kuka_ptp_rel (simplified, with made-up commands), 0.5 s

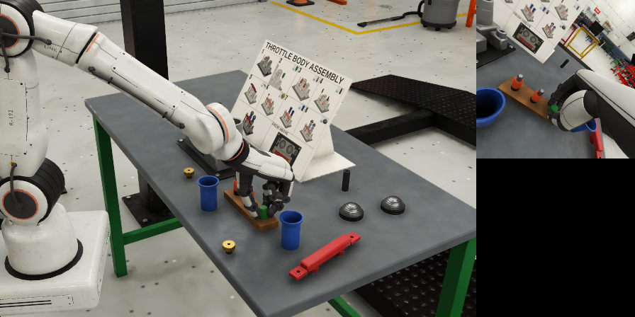R joints 7 -1 127 38 32 -77, 566 28 42, 3 1 -100, 91 42 4, 12, tips 22 48 176, 34 81 178, 8 80 178, -14 57 87, -30 57 78. Torso joints 360. Base. Camera 401 -1045 764, 9 87 -48, 99 -10 0

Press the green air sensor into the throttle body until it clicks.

PTP_REL {A1 0.06, A2 -1.30, A3 -1.00, A4 -3.44, A5 1.96, A6 2.77}
GRIP(0.0)
SET_thumb({thumb_x -0.7, thumb_y -3.5, thumb_z 1.3})
SET_index({index_x -0.5, index_y 1.2, index_z 0.1})
SET_middle({middle_x 0.3, middle_y 2.0, middle_z 0.5})
SET_ring({ring_x -0.8, ring_y 1.5, ring_z -5.3})
SET_little({little_x -1.3, little_y 1.7, little_z -4.7})
